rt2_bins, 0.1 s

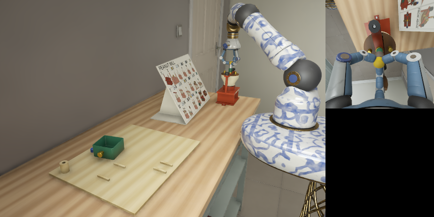R 413 -453 215, -1 0 -100, 77 -64 -1, 16, tips 0 -17 130, 13 7 127, -14 7 128. Base. Camera 74 929 475, 47 -81 -35, -87 -49 -2

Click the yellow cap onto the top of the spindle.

0 127 128 131 128 128 128 253 128 126 130 130 130 130 125 129 130 128 128 128
